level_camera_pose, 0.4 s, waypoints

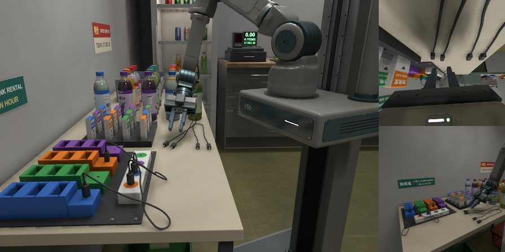R -48 297 926, -17 64 -75, 99 9 -14, 25. Base. Camera 357, 0 30 95, 100 0 0
R488574482483564425599509486025 B500500500

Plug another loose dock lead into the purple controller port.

R489578483478565427596500471025
